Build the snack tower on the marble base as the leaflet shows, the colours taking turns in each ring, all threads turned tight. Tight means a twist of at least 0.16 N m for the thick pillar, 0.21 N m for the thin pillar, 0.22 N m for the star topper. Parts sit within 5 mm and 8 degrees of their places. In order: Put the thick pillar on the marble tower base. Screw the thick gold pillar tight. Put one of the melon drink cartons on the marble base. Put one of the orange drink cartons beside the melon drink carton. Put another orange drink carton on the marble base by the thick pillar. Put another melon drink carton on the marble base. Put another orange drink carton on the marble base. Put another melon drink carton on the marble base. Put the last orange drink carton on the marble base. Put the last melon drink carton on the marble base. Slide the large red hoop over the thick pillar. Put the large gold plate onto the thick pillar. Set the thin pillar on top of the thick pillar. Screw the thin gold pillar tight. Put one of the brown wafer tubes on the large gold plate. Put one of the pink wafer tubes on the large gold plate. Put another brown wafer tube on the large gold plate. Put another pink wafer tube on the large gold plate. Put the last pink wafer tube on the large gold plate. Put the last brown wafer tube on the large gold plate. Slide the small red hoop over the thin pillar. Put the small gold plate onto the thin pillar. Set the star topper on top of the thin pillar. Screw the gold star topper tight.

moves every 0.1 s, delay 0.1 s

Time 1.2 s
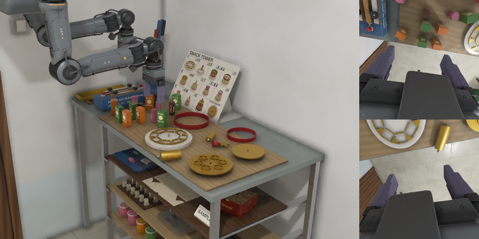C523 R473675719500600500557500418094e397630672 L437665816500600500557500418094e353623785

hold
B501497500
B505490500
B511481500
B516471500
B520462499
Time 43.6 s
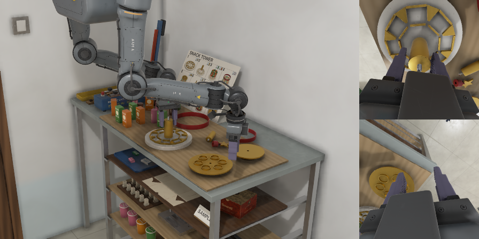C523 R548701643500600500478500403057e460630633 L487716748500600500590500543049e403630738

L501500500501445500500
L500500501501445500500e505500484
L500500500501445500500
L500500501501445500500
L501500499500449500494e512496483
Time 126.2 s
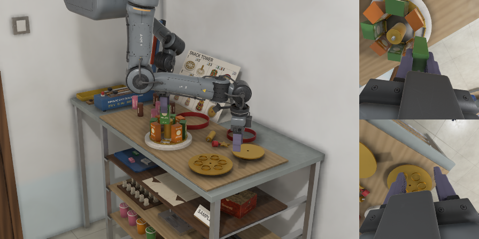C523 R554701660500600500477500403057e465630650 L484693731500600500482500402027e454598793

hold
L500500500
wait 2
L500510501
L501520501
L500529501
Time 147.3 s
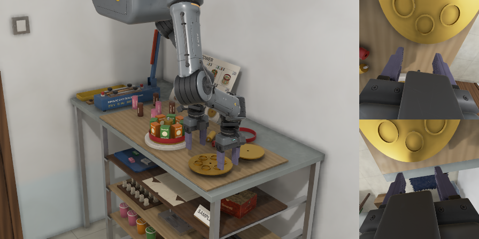C523 R545720659500600500582500558060e509620593 L516720701500600500418500443060e488605755

hold
R500507500 L500508500
R500516500 L499516500500500501500
R500521499 L499521500
R501522500 L500523500
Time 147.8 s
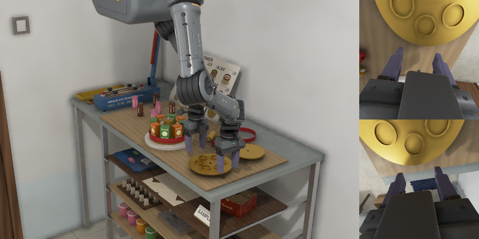C523 R545725659500600500582500558060e510620594 L516724701499600500418499443060e488607753

R500518500 L500519500
R500512500 L500512499
R500507500 L500507500
R500504501 L500504500
R499501503 L501501498
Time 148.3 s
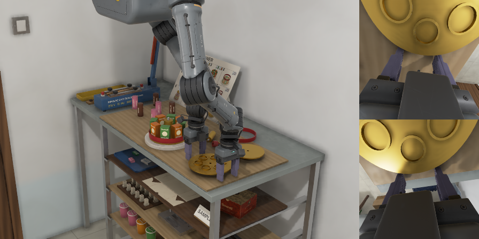C523 R545732659500600500582500558060e513622597 L516732701499600500418499443060e486610746

R497500504 L503500496
R496500505 L504500495
R496500505 L503500495e497503494
R497500504 L502500496
R497500504 L503500496
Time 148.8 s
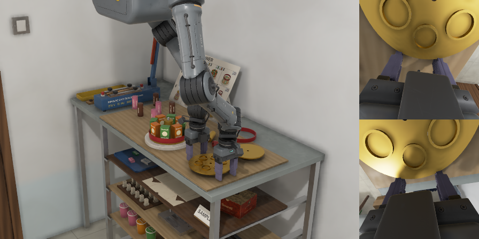C523 R544732661500600499582500557060e513622599 L517732699499600500418499443060e485611744

hold
hold
R497494504 L503493495
R497485504 L503485496
R497473505 L503472497
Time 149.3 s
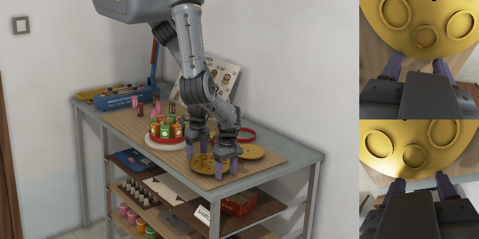C523 R544730661500600499582500557060e513622598 L517731699499600501418499443060e485611744

R495463507e483498491 L501461499
R491459514e479500496 L496458505
R485460522 L491460513
R480468531 L486467523
R475477538 L481475530e489486543
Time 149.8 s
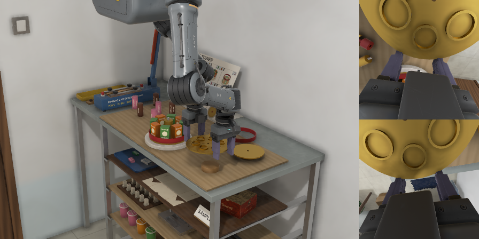C523 R541713665501600499582500557060e505621595 L514713703499600501418500443060e486605761

R471485544 L477484535e485486543
R471490546 L476489537
R471492546502500501500 L476491538
R470492546 L476491537
R470492547 L475492538e472482536
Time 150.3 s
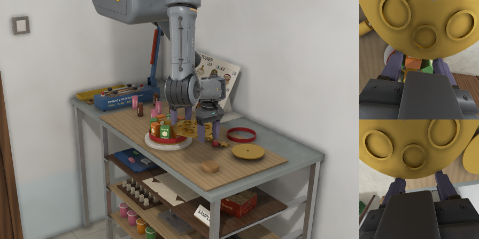C523 R527704688500600499582501557060e502626606 L500704727499600501418500443060e476598784

R470492547 L475492538e471480534
R470492547 L476492538e468480532
R470492546 L476492537e466480529
R470492546 L476492538e465479526
R471493545 L476493537e464478523
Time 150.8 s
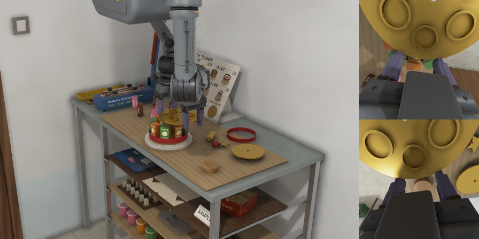C523 R512701711500600499582501557060e505629623 L485701750499600501418500443060e458588803

R474496541 L479496533e467482517
R478500535 L483500526e473487511
R484506525 L489507516e484494505
R490511516 L495512508
R495513509 L500514500
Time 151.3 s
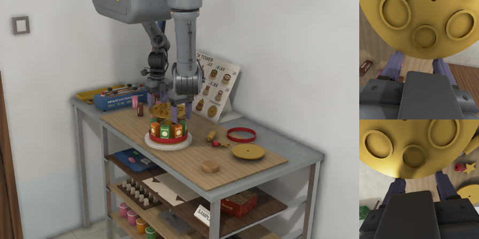C523 R501702728500600499582500558060e506629640 L474702766499600501418500443060e443580811

R496512505 L502513497
R497508504 L503508496
R498504504 L503504496
hold
hold
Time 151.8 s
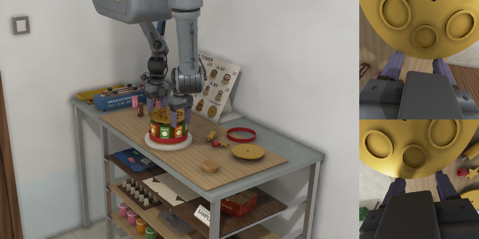C523 R501707728500600499582500558060e508629643 L474707767499600501418500443060e443583809

hold
R497501504 L502501495
R497503504 L502504495
R497504504 L503505496
R498503504 L503504496
R498502504 L503502496
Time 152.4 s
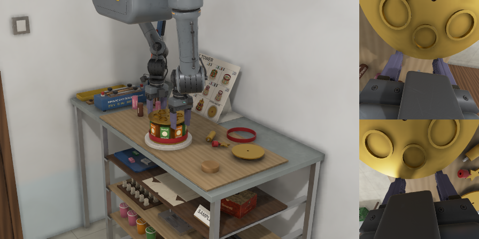C523 R501709728500600499582500558060e508629643 L474709767499600501418500443060e443584809

L503501495
hold
hold
R497502504 L503502496
R497505504 L503506496
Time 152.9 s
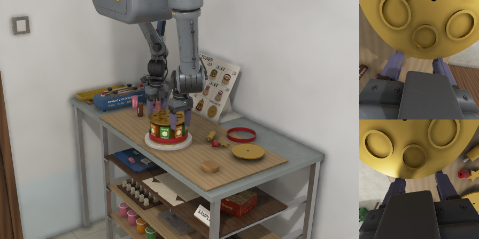C523 R501710728500600499582500558060e508629643 L474710767499600501418500443060e444584808

R498505504 L503505495
L503502495
R497500504
L502500496
hold
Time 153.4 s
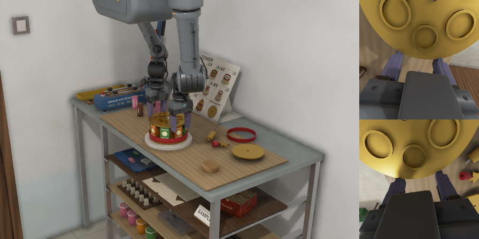C523 R501713728500600499582500558060e509629644 L474712767499600501418500443060e444586808

hold
R500498501 L500499499
R502498498 L498499502
R503499495 L497499505
R504501494 L496500506
R503500496 L497500503e491501501
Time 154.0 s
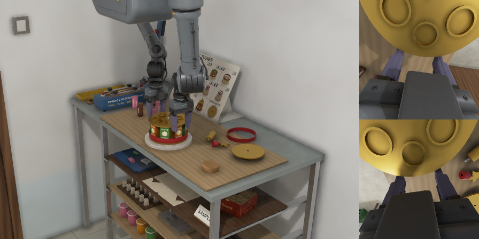C523 R502712727500600500582500557060e509629642 L473712768499600500418499443060e443585808

R502500497500501500500 L498499502e490502500
R506499493500505500500 L499493501e492498502
R513498487500511500500 L501485500e494492505
R524497476500520500500 L501475500e493486508
R532496467500527500500 L500469500
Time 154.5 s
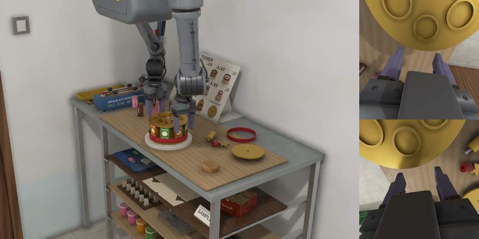C523 R505712723500600500586500550060e509630638 L472709769500600500418500443060e438584809

R538496460499532500500 L500472500
R541495458499535500500 L500479500
R542494457500536500500 L500486500
R542494457500535499500 L500491500
R542495458499535499500
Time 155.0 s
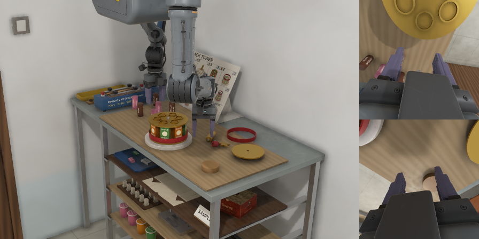C523 R526709702499600501600501491060e501629619 L472696769500600500418500443060e434576813

R542495459500535500500
R542494458500535500500
R542494458499535500500 L500500499
R542494459499535499500
R541495459500535499500
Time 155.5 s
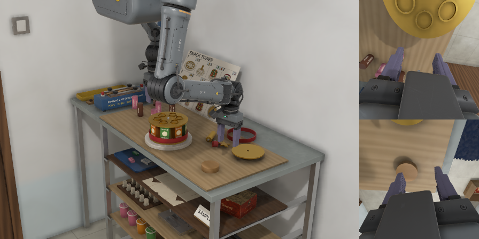C523 R550706678499600500572501430060e488627617 L472695769499600500418499443060e434576813

R541495459500535500500
R542494460500535500500
R541494462500534500500
R537495465499531500500
R530496473499525500500
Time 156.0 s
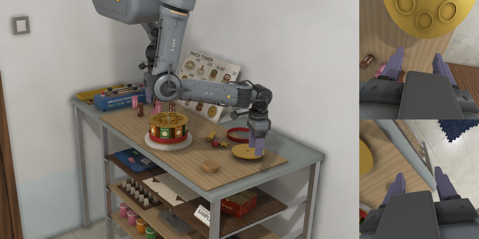C523 R570703656500600501518501402060e487629628 L472695769500600500418500443060e434576813

R523496479500518499500
R515498486500512499500
R510499492499508500500
R506499496499504500500
R503500498500502500500
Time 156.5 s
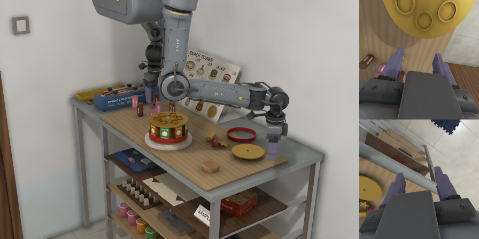C523 R583701643500600500479500402060e495630632 L472695769500600500418500443060e434576813

hold
hold
hold
hold
B504499500
B515496500
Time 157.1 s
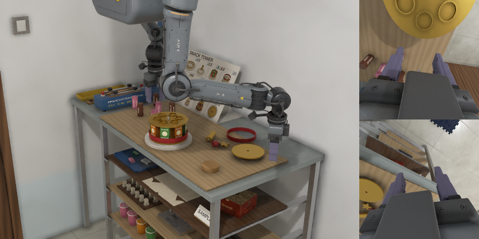C523 R584701643500600500477500403060e496630632 L472695769500600500418499443060e434576813

B526492500
B528491500
R501499500 B519493500
hold
hold
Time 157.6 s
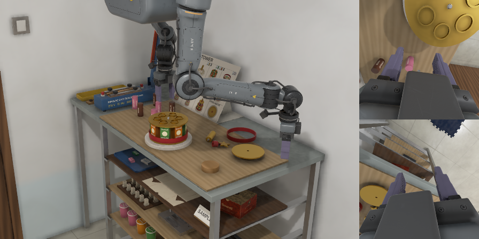C523 R596701646500600500477500403060e507630635 L484695772500600500418500443060e445576816

hold
hold
hold
hold
L507501498500504500484
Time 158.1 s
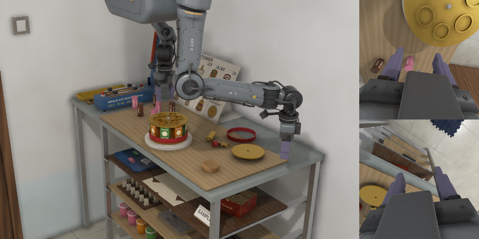C523 R595701646500600500477500403060e506630635 L483695772500600500418499443060e445576816

L517502495500509500500
L532503491500515500500
L543504488500522500500
L551505485500526500500
L554506484500527500500e556506481
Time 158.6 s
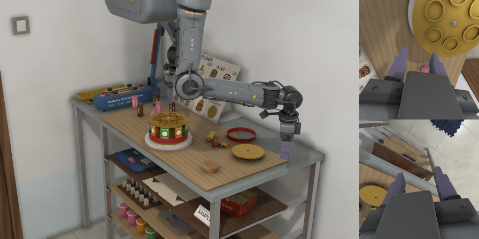C523 R595701646500600500477500403060e506630635 L499696767500600500405499468044e458579814

L555506483500528500500e555503478
L555506484501528499500e551503474
L552510485500527499500e547504471
L548514486500525500500
L536521489500518500500
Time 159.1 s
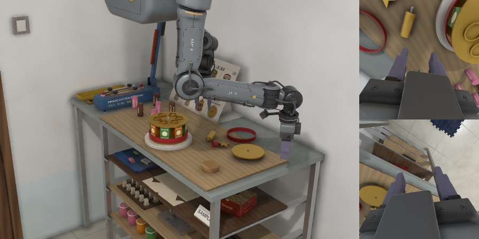C523 R595701646500600500477500403060e506630635 L528701759500600500402500520044e487582800

L523527492500511500500
L509530497500506500500
L503528500500502499500
L500521501
L499513500
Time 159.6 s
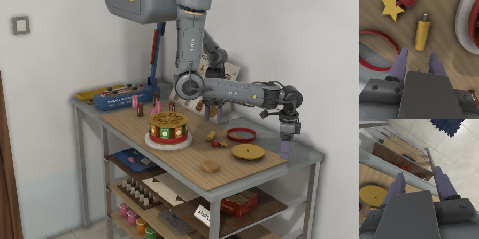C523 R595701646500600500477500403060e506630635 L537716756500600500406500535044e497590786

L499507500
L499504501
hold
hold
hold
hold
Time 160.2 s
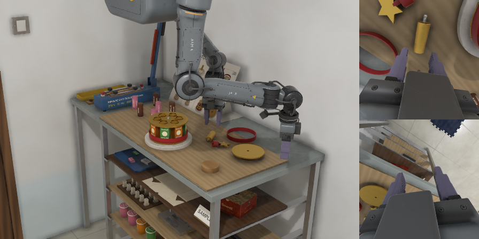C523 R595701646500600500477500403060e506630635 L537719756500600500406500535044e496593784

hold
L500499499
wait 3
L499509501500498500500
L499519502501497500500
L498526501
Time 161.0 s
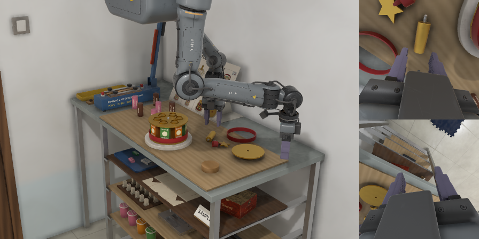C523 R595701646500600500477500403060e506630635 L537720756500600500406500534044e496594783

L500528500
L500523500
L500515499e496513485
L500509500
L500505501
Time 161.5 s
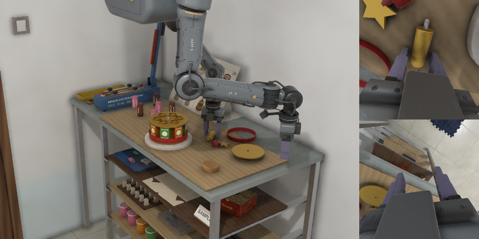C523 R595701646500600500477500403060e506630635 L536732756500600501406500533044e495603773

hold
L500500500
L499500499500500500460
L500500500500500500460
L500500500500500500460
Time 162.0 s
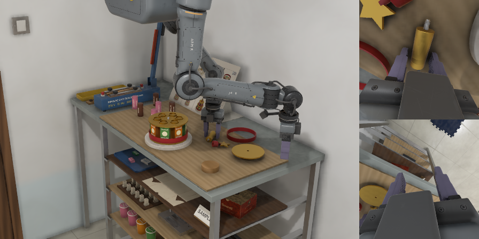C523 R595701646500600500477500403060e507630635 L536734756500600501405500533044e495604771

L500500500500500500460
hold
hold
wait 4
L500491500
L500481500
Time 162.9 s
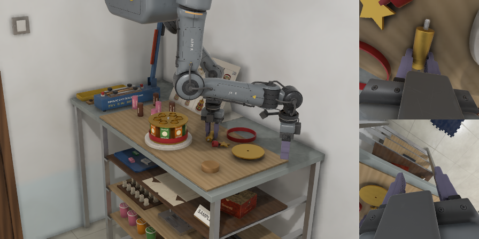C523 R595701646500600500477500403060e507630635 L537734756500600501405500533027e495604771

L501474501
L500471500
L500477500
L500485500
L500492499
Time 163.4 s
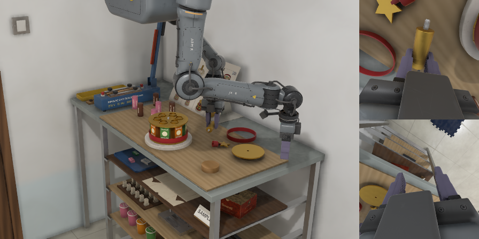C523 R595701646500600500477500403060e507630635 L537721756500600501405500533027e494596783

L500496500
hold
hold
hold
B500501500
B502507500
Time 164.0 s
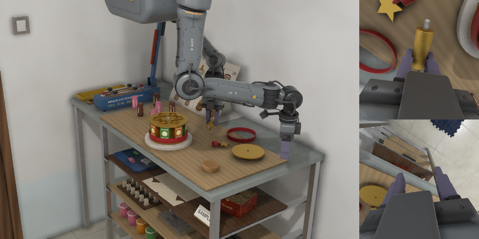C523 R595701646500600500477500403060e507630635 L537719756500600501405500533027e494595784

B505518500
B508531500
B511543501
B513551501
L500499501499500500500 B515556501
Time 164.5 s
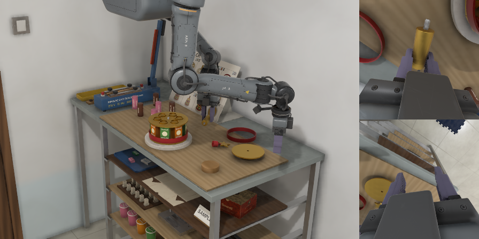C523 R590701661500600500477500403060e502630648 L531719771500600501405500533027e489595797

L500500500 B516558501
B515557501
B514553500
B512546500
B509536500
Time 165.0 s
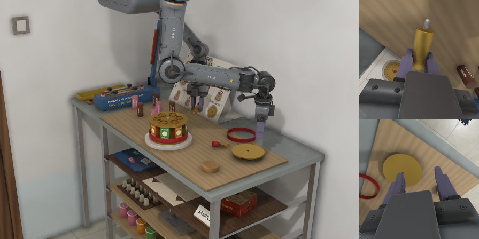C523 R579701692500600500478500403060e491630678 L520719802500600500405500532027e478595827

B506524501
B503511501
hold
hold
hold
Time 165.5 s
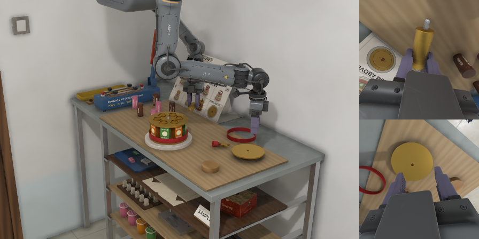C523 R576701701500600500478500402060e487630689 L517719811500600500405500532027e474595839

hold
hold
hold
R496498505500494500482 L501497495499492500500
R492495512500486500500 L502495490498484501500
R485491522500473500500 L502493485496476501500
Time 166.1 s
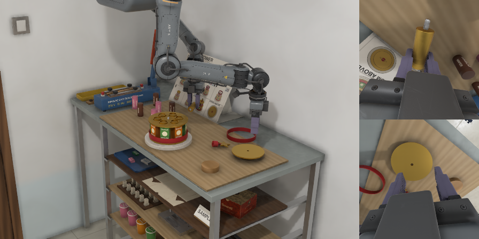C523 R575700701500600500482500402060e487630689 L517718809500600499404500527027e473595838

R479486532500462500500 L504491481495469500500
R474484538500455500500 L504490480495466500500
R473483540500452500500 L505490480495466499500
R473483541500451501500 L505489479494467498500
R472483542500451501500 L505489479493467497500e483508505
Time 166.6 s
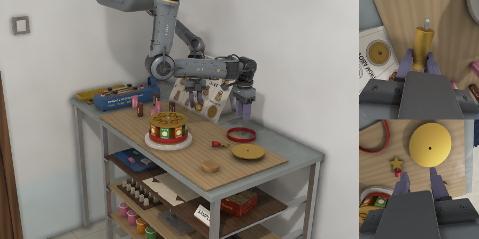C523 R564693719500600499552499414042e481629684 L519714799503600491404500471027e468600839

R473483542501451501500 L507489478491468494500
R473483542501451501500 L508488477489469491500
R472483542500451500500 L508488477487472486500
R472482542500451500500 L510488478485476481500
R472483541500451501500 L510488479484481477500
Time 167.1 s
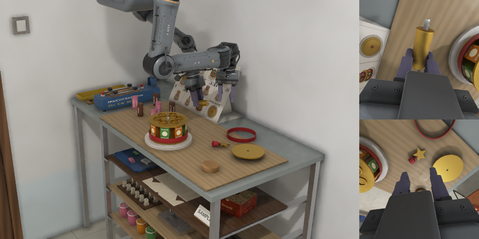C523 R548683742500600499600500493042e480629685 L523707787525595480438500422027e453606843

R473483541501452501500 L510487481484486473500e460512501
R475484539501454501500 L509486483485492470500
R477486535500459500500 L508486485486497468500
R482488529500467500500 L507486486486499467500
R486491521500475501500e501498511 L506486486486500467500
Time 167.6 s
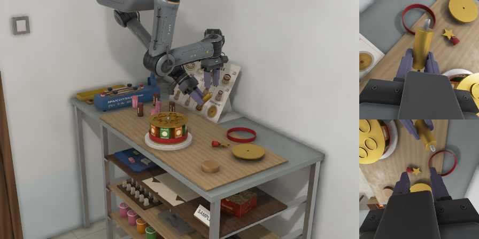C523 R534674764500600500568500573042e480629698 L528700777571562466458499409027e433613841

R491494514500483500500 L505486487487500469500
R494497508500490500500 L504487489488500473500
R497498504500495500500e500501500 L502490491491500480500
R499499502500498500500e502501497 L500494495494500486500
R500500501500499500500e501500498 L500497497497500492500
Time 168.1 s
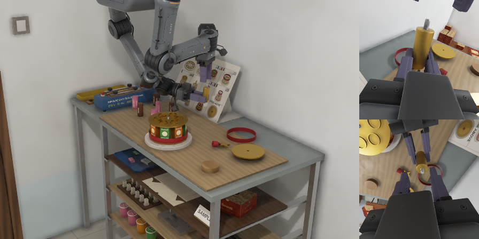C523 R529671771500600500543500590042e481628701 L531693771590509458458500409027e429624823

Re500500499 L500498498499500496500
hold
hold
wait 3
R500499499 L501500500
hold
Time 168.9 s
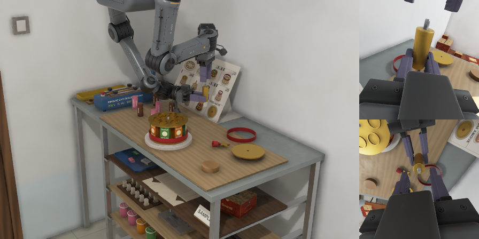C523 R529671771500600500542500591042e481628701 L531692770591501458458500409027e430625818

hold
hold
R501509500501500501500 L500500499
R502518500
R501524499
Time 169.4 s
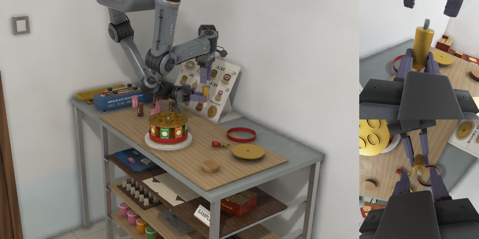C523 R529674771499600500542500591042e481629700 L531692770591501458458501409027e430625818

R500526500
R500521500
R500514500
R500508500
R500504500
